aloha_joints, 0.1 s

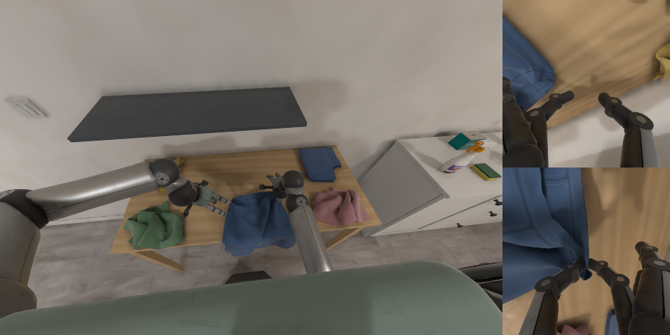R joints -4 -3 -7 110 6 -84 -1, 512 -161 67, 36 10 -93, 93 -1 36, 0, tips 0 -10 146, 23 78 145, 0 6 148, -23 87 142. L joints 62 44 -85 121 -71 -49 25, 489 142 143, 46 -8 -88, 59 77 24, 36, tips 0 27 145, 23 -103 129, 0 -26 146, -23 -99 133. Torso joints 829. Base. Head -6 52. Camera 129 -7 768, 61 -7 -79, -10 -99 0
[1.085, 0.771, -1.476, 2.119, -1.240, -0.855, 0.434, 0.28, 0.000, 0.027, 0.145, 0.023, -0.103, 0.129, 0.000, -0.026, 0.146, -0.023, -0.099, 0.133, -0.078, -0.061, -0.119, 1.923, 0.109, -1.475, -0.014, 0.00, 0.000, -0.010, 0.146, 0.023, 0.078, 0.145, 0.000, 0.006, 0.148, -0.023, 0.087, 0.142, 0.829, 0.000, 0.000, 0.000, -0.105, 0.908]

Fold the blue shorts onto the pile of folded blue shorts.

[1.092, 0.760, -1.500, 2.114, -1.222, -0.861, 0.469, 0.40, 0.000, 0.036, 0.145, 0.023, -0.103, 0.128, 0.000, -0.035, 0.146, -0.023, -0.102, 0.129, -0.077, -0.061, -0.119, 1.923, 0.109, -1.475, -0.014, 0.00, 0.000, 0.018, 0.129, 0.023, 0.079, 0.145, 0.000, -0.036, 0.118, -0.023, 0.089, 0.140, 0.828, 0.000, 0.000, 0.000, -0.103, 0.906]
